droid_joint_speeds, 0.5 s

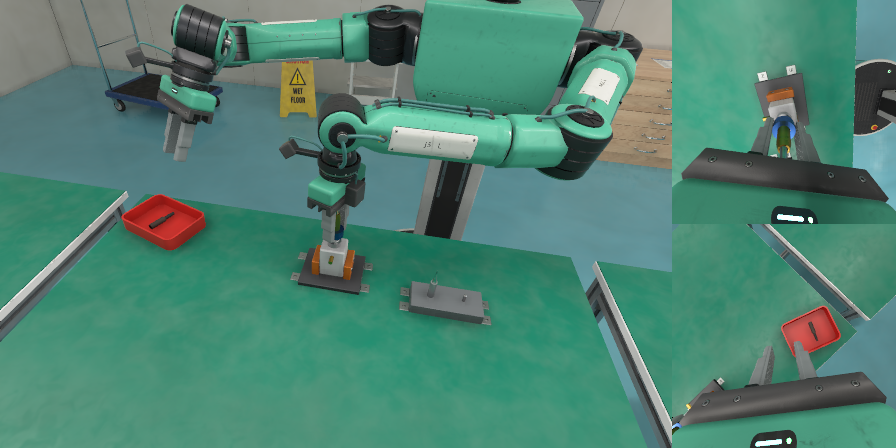R joints 71 72 -54 103 -113 94 51, 606 -517 208, 37 -19 -91, -45 -89 1, 30. L joints 85 -13 -82 58 81 -95 146, 601 -204 112, 0 -1 -100, -97 24 0, 31. Torso joints 561. Camera 1136 -44 580, -74 -22 -63, -32 95 4

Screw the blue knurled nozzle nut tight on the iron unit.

[0.00, 0.00, 0.00, 0.00, 0.00, 0.00, 0.00, 0.73, 0.05, 0.01, -0.08, 0.00, 0.08, 0.05, -2.05, 0.79, -0.001]
